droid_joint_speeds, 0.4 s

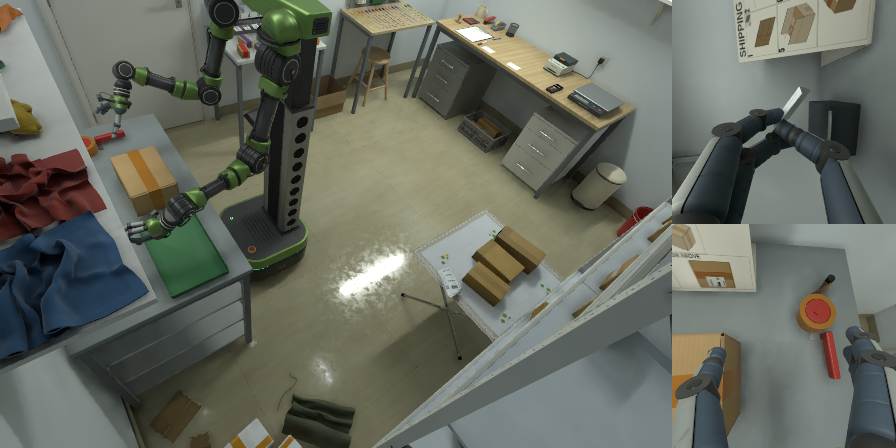R joints 13 7 109 38 -94 71, 608 -270 218, 58 -13 -81, 2 -98 17, 126, tips 0 -75 146, 12 75 147, -12 74 147. L joints 18 13 81 20 -58 -38, 731 320 181, 96 -23 -16, -14 12 -98, 0, tips 0 -3 141, 12 -8 146, -12 10 138. Torso joints 715. Base. Camera 716 1268 1333, -46 -43 -77, -80 57 16

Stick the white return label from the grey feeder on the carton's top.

[-0.05, -0.02, -0.01, -0.02, 0.05, 0.02, 0.00, 0.000, 0.000, 0.000, 0.000, 0.000, 0.000, 0.000, 0.000, 0.000, -0.13, -0.18, 0.40, 0.22, -0.41, -0.49, 1.00, 0.000, 0.000, 0.000, 0.000, 0.003, -0.006, 0.000, -0.003, 0.002, 0.000, 0.000, 0.000, 0.000]
